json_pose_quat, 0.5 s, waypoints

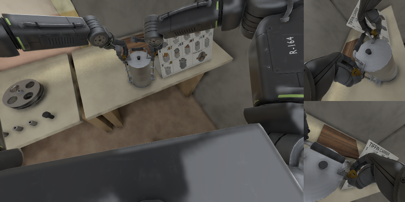R 597 -103 206, -1 1 -100, 95 -32 -2, 17, tips 12 24 104, 20 52 105, 6 55 104, -8 34 51, -17 33 46. L 601 54 206, -2 1 -100, -84 54 2, 17, tips 14 -25 104, 20 -55 106, 4 -55 105, -8 -34 51, -17 -33 46. Base. Camera 118 -11 617, 45 -8 -89, -17 -98 0
{"right": {"position": [0.597, -0.103, 0.206], "rotation": [0.007, -0.812, -0.583, 0.004], "gripper": 0.017, "thumb": [0.012, 0.024, 0.104], "index": [0.020, 0.052, 0.105], "middle": [0.006, 0.055, 0.104], "ring": [-0.008, 0.034, 0.051], "little": [-0.017, 0.033, 0.046]}, "left": {"position": [0.601, 0.054, 0.206], "rotation": [0.006, 0.478, -0.878, -0.011], "gripper": 0.017, "thumb": [0.014, -0.025, 0.104], "index": [0.020, -0.055, 0.106], "middle": [0.004, -0.055, 0.105], "ring": [-0.008, -0.034, 0.051], "little": [-0.017, -0.033, 0.046]}, "base": [0.000, 0.000, 0.000]}

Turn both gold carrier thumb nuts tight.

{"right": {"position": [0.596, -0.103, 0.207], "rotation": [-0.001, -0.884, -0.468, 0.001], "gripper": 0.002, "thumb": [0.015, 0.039, 0.099], "index": [0.018, 0.043, 0.102], "middle": [0.004, 0.045, 0.101], "ring": [-0.008, 0.034, 0.049], "little": [-0.017, 0.033, 0.044]}, "left": {"position": [0.603, 0.055, 0.207], "rotation": [0.001, 0.359, -0.933, 0.003], "gripper": 0.002, "thumb": [0.013, -0.045, 0.096], "index": [0.018, -0.042, 0.102], "middle": [0.005, -0.044, 0.100], "ring": [-0.008, -0.034, 0.048], "little": [-0.017, -0.034, 0.044]}}
